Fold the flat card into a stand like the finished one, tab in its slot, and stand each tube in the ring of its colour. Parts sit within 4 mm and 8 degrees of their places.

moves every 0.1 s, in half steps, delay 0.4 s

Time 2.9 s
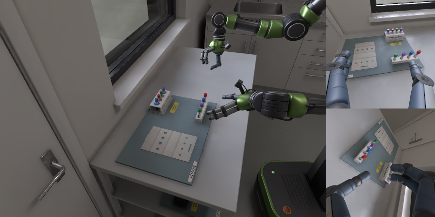C540 R545640491455561435438426474039t500472629i512527631m488527631e643597500 L546641416426552543555509583126t500575645i512426647m488426647e664610376

R455486446542412520500 L483480559503524508500
R460492448541412518500t500498501 L481480557503522508500
R466496451541412516500 L481482557501522508500
R470500453541412516500 L481482555501520508500
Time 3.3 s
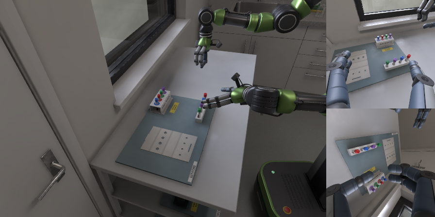C540 R535635482478572435468431435028t500477629i512523630m488523630e628585495 L544637426431547555566510574126t500575645i512426647m488426647e658608378

R474502456539414514500 L481482553499520508500
R479502464535424513500 L484484545499516506500
R487500471529438511500 L489486537499512506500
R493500483519460508500 L496492526500508504500
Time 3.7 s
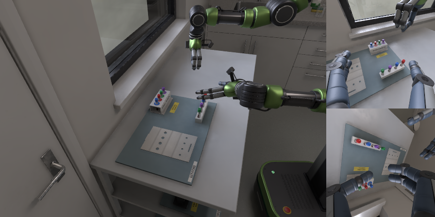C540 R528634474499584446510447416030t500476629i512523631m488523631e617574488 L541634435436543564574512566126t500575645i512426647m488426647e650605380

L499494514
hold
hold
R504498500500498500500
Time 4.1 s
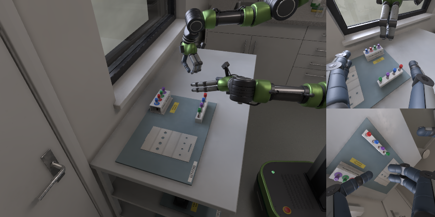C540 R524635469513593467549465420030t500476629i512523631m488523631e612567480 L538632443441541570580515559126t500575645i512426647m488426647e643602382

hold
hold
hold
hold
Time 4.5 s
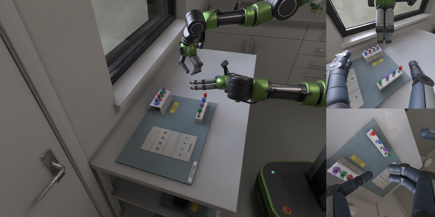C540 R523635468514595472556469423030t500476629i512523631m488523631e612566478 L537632445442540571580516557126t500575645i512426647m488426647e642601383

hold
R508496501 L504498500
R510494501 L506496501
hold
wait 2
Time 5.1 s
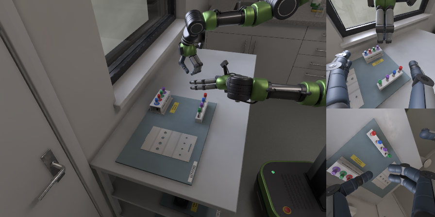C540 R523635468514595472557469424030t500476629i512523631m488523631e612565478 L537631445442540571580516557126t500575645i512426647m488426647e642601383

hold
hold
B504504500
B511512499
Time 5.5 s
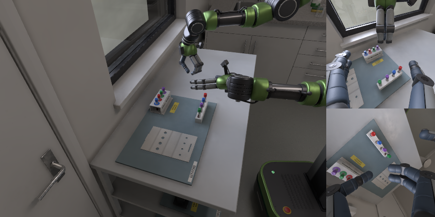C540 R524635468514595472557469424030t500476629i512523631m488523631e613567478 L538631445442540571580516557126t500575645i512426647m488426647e642601383

B519522498
B527530498
B534537498
B540543498
B543547497
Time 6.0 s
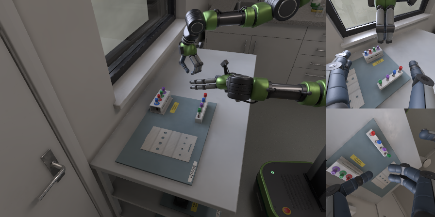C540 R523634467514595472557469424030t500476629i512523631m488523631e611567477 L537631444442540571580516557126t500575645i512426647m488426647e640601381

R506498500 B545550497
B546551497
B547551497
B545549497
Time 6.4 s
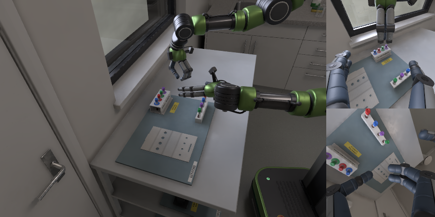C540 R508635454514595472556469423030t500476629i512523631m488523631e596566463 L522631431442540571581516557126t500575645i512426647m488426647e625601368

B541545497
B536540498
L506496502500500500500 B531534498
B524527498
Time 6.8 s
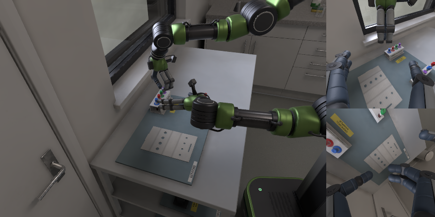C540 R489635436514595472556469423030t500476629i512523631m488523631e577567445 L502631413443540572581516556126t500575645i512426647m488426647e605601349

B516518499
B508509500
hold
hold
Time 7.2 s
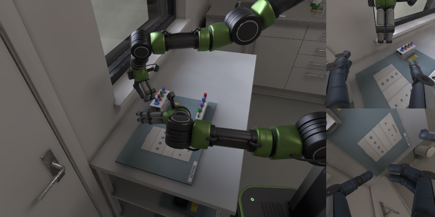C540 R471635421514595472555469422030t500476629i512523631m488523631e561568430 L484632397444540572582516555126t500575645i512426647m488426647e588602334

hold
hold
hold
hold
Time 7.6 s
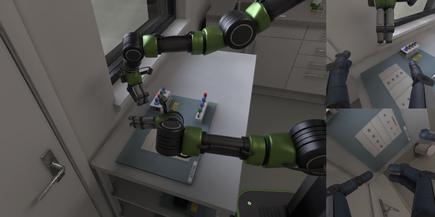C540 R467635417513595472555469422030t500476629i512523631m488523631e556568426 L480631393444540572582515555126t500575645i512426647m488426647e583602329

hold
hold
hold
hold
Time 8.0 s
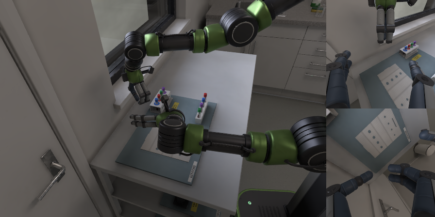C540 R468635418513595472555469422030t500476629i512523631m488523631e556567426 L481631394444540572582516555126t500575645i512426647m488426647e583601329

hold
hold
hold
E496500
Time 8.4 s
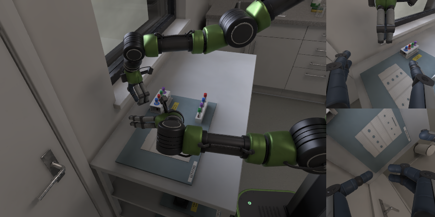C540 R467635417513595472555469422030t500476629i512523631m488523631e556567425 L480631394444540572582516555126t500575645i512426647m488426647e583601329

E476502
E446505
E417507
E404508
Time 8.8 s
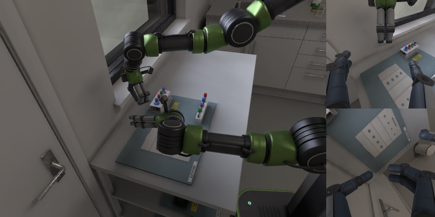C540 R467635417513595472555469422030t500476629i512523631m488523631e556567426 L480631394444540572582516555126t500575645i512426647m488426647e583601329

E413507
E442505
hold
hold
